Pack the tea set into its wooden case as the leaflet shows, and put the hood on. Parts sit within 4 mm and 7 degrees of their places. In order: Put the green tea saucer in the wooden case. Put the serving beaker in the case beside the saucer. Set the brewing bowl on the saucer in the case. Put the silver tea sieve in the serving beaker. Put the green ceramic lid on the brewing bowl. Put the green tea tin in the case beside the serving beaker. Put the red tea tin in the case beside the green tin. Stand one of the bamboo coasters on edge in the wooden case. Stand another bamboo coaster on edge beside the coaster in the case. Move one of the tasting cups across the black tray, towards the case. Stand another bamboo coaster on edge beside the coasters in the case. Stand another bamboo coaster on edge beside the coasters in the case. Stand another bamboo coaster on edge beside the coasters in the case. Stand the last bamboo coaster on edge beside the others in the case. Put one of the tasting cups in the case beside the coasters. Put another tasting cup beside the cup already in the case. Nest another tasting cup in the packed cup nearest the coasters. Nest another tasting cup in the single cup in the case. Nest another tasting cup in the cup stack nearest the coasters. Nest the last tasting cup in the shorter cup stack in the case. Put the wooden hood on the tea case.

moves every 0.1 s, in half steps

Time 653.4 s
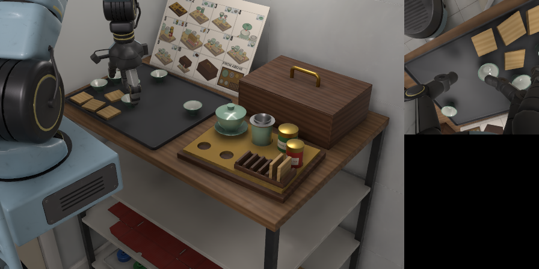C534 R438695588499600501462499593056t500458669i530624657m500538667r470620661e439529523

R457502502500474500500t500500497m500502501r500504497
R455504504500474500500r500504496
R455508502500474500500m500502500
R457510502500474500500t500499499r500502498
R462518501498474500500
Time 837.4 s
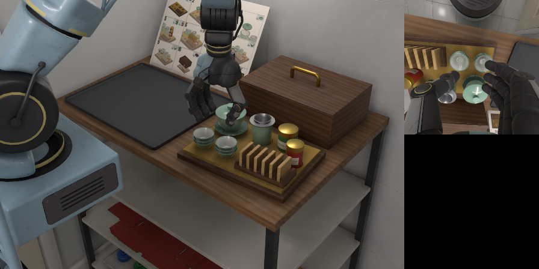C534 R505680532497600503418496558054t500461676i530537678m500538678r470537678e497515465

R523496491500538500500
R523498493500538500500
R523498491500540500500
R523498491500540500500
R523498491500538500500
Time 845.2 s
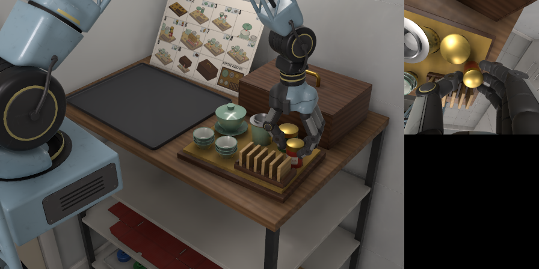C534 R553693514508600496592491461040t500470676i530525677m500533679r470525677e489526494

Rt500505499
Rm500490498
hold
Rt500504499m500493498
Rt500501500m500498500
Rt500499500m500501500
Ri500501500r500501500
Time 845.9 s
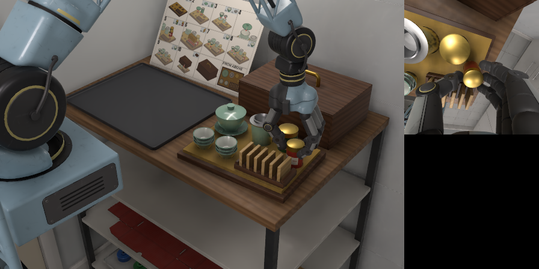C534 R553693514508600496591491461042t500469676i530525677m500534679r470525677e489526494

Rt500499500i500502500m500501500r500502500
Rt500499500i500502500r500502500
Rt500496500i500504500m500503500r500504500
Rt500493500i500508501m500506500r500508501
Ri500508501m500505499r500508501
Ri500506501m500501499
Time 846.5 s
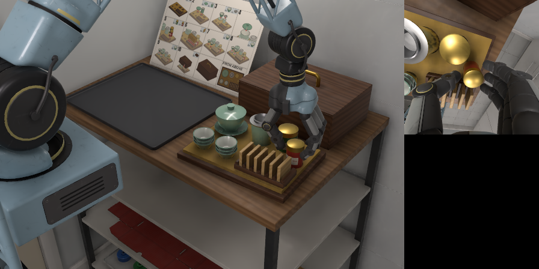C534 R553693514508600496591491461053t500464676i530532678m500539679r470532678e489526494

Ri500504500m500498499r500503500
Rm500497500r500502500
Rm500497500
R498498502
R496494501
R496480501
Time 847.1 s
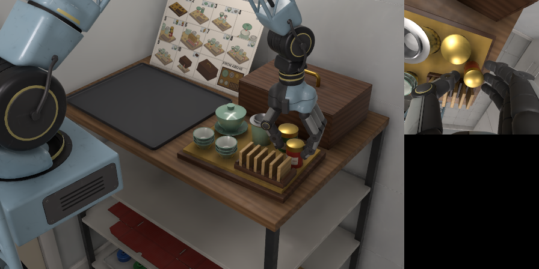C534 R552692515508600496591491461051t500462676i530536678m500536678r470536678e488526494

R498468500
R498464500
R498470498500500500500
R500484500
hold
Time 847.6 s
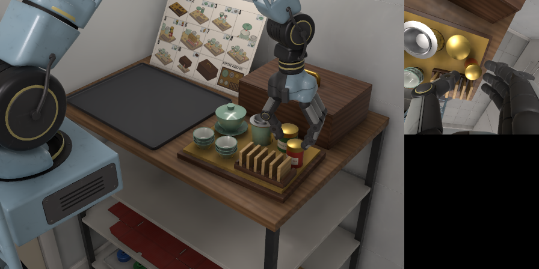C534 R552685515509600496591491461051t500462676i530536678m500536678r470536678e485521492

R500500500
hold
R500494500500498500500t500502500i500499500m500498500r500499500
R502470502500490500500i500499500m500499500r500500501
R503442510502480502500t500507499i500497500m500497500r500497500
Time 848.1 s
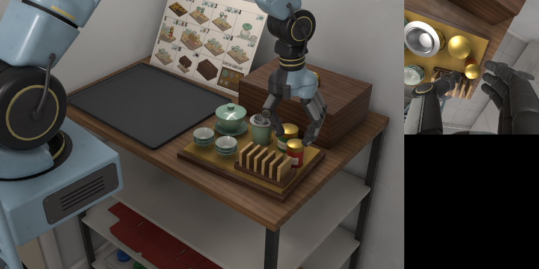C534 R552681515509600496593491465049t500463676i530535678m500535678r470536678e484520491

R507424525502470502500t500502500
R513422542502464502500t500504499
R518434561499460504500t500499500r500499500
R519448571499462504500
R522464576499462504500
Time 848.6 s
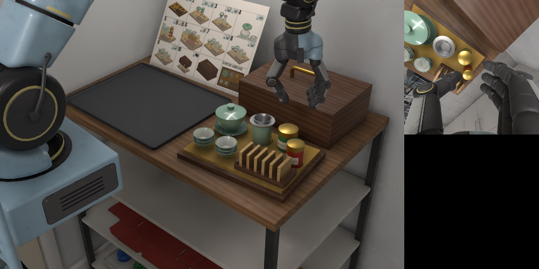C534 R556664529506600500600493497044t500466676i530533678m500533678r470533678e481514485

R522476578499462504500
R522484580502460502500
R522490580502460502500
R522494580500462502500
R523498582499462504500
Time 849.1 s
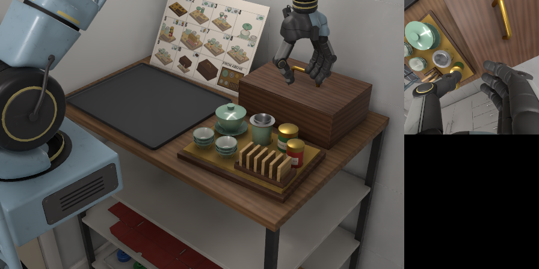C534 R561661550504600501594496533045t500465676i530533678m500533678r470533678e487521489

R523500582499462504500
R523500582502462502500
R523500586502462502500
R524500590500462502500
R525504588500464502500
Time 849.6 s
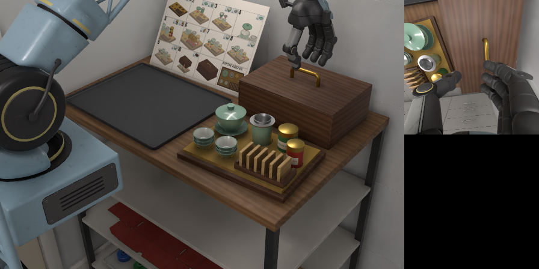C534 R566661570500600501580499560045t500465676i530533678m500533678r470533678e495535497

R522510582500468500500
R516518559500476500500
R509524536500486500500
R504518513
hold
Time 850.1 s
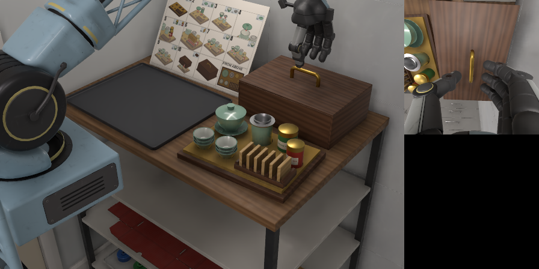C534 R570665584499600500567501574045t500465676i530533678m500533678r470533678e500549504

hold
hold
hold
R500516500
R500530502
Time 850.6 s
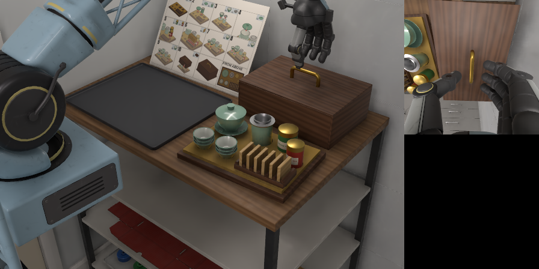C534 R570667584500600500567500574045t500465676i530533678m500533678r470533678e500549504

R502540502500498500500
R502538500
R500534498
R498528500
R498518500
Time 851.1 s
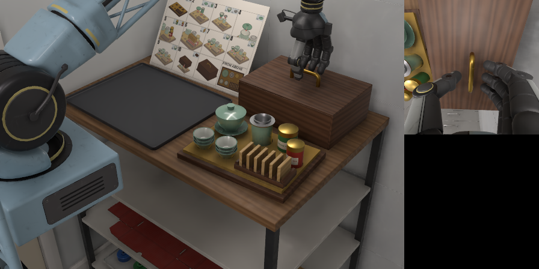C534 R570676584499600500567500575045t500465676i530533678m500533678r470533678e501554506

hold
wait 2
Rt500501500i500499500m500498500r500499500
Rt500504500i500496500m500495500r500495500
hold
Rt500504500i500496500m500495500r500495500
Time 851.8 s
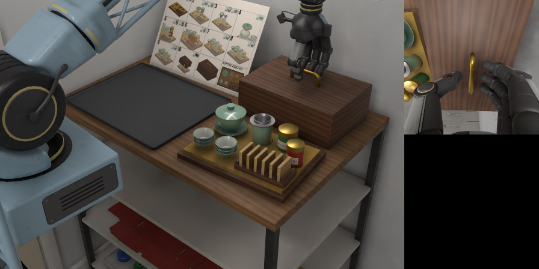C534 R570676584500600500567500575038t500468676i530530678m500529678r470530678e501554506

Rt500504500i500496500m500495500r500495500
Rt500504500i500496500m500495500r500495500
Rt500504500i500496500m500495500r500495500
Rt500504500i500496500m500495500r500495500
Rt500504500i500496500m500495500r500495500
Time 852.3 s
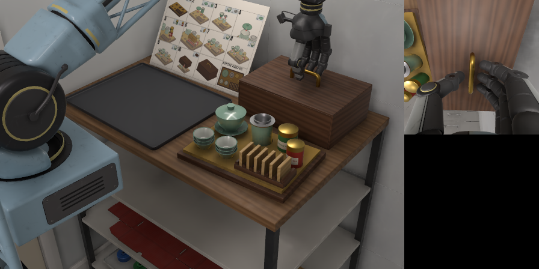C534 R570676584500600500567500575026t500473675i530525678m500522678r470523678e501554506

Rt500504500i500496500m500495500r500495500
Rt500504500i500496500m500495500r500495500
Rt500504500i500496500m500495500r500495500
Rt500504500i500496500m500495500r500495500
Rt500504500i500496500m500495500r500495500
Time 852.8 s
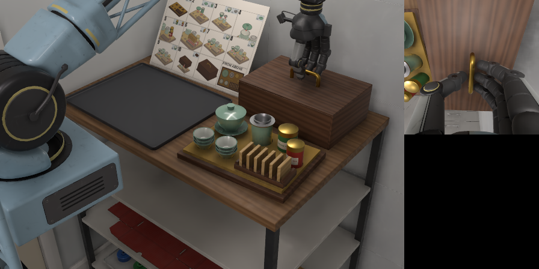C534 R570676584500600500567500575013t500479675i530519678m500515678r470515678e501554506

Rt500504500i500496500m500495500r500495500
Rt500504501i500496501m500500499r500499500
Rt500504501i500496501m500501500r500501500
Rt500499500i500495500
Ri500494500
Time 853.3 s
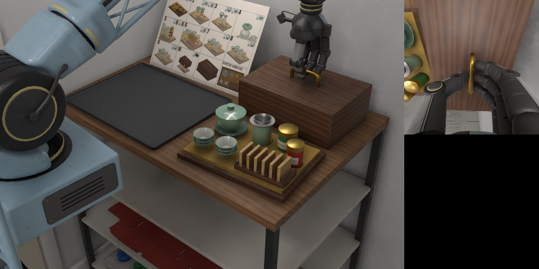C534 R570676584500600500567500575010t500482676i530513679m500515678r470515679e501554506

Rt500506498i500497499m500497499r500497499
Rt500515494i500493496m500493497r500492497
Rt500523490i500489494m500489495r500488495
R500494500t500524489i500486494m500488495r500487495
R502476500t500522489
R500452500
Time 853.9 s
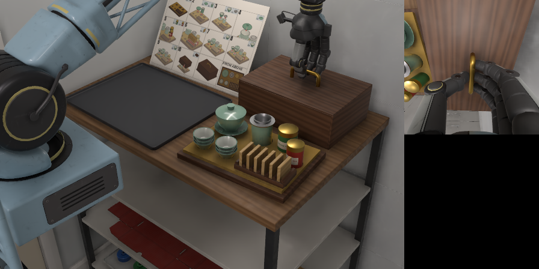C534 R570675584500600500567500574005t500485675i530512678m500513677r470513678e501553506

R499422496
R493400491i500487495
R483394480500498500500
R472402466500496500500
R458418448e468414449
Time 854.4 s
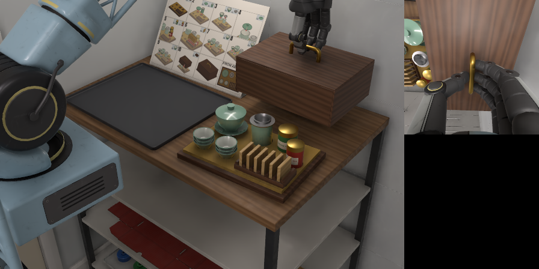C534 R567653580500600501566499575005t500485675i530512678m500513677r470513678e496538500

R450434435500496500500
R441452426500496502500
R436466423498496502500
R436478421498496502500
R436486419
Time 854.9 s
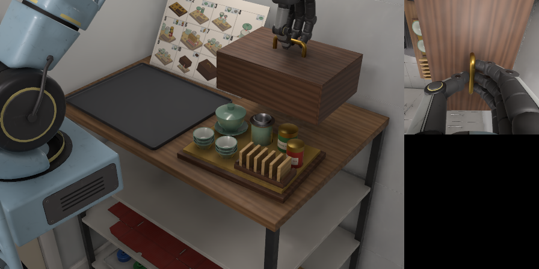C534 R552642561500600501563499578004t500485675i530512678m500513677r470513678e485516484

R434492417500496502500
R432494420
R434496421498496502500
R436496421r500486494
R441500426498498502500
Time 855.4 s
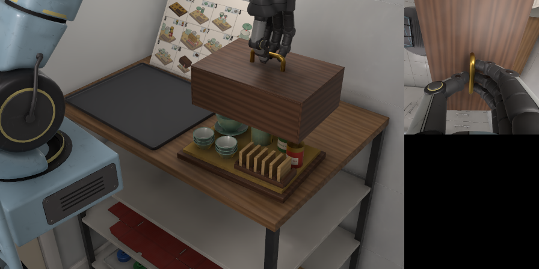C534 R535642540500600501561499580004t500485675i530512678m500513677r470513678e473502471

R448504437500498502500
R463512457500498502500
R479518475
R493512491
hold
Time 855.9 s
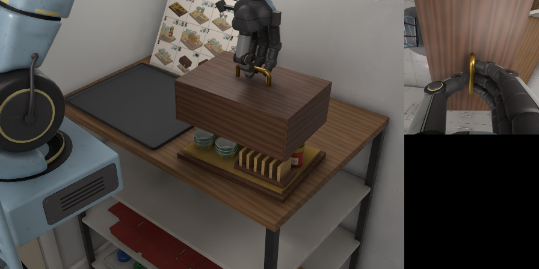C534 R527646530500600501560500580004t500485675i530512678m500513677r470513678e469498466

hold
hold
R500514500500500498500
R500530500503500496500
R498542500
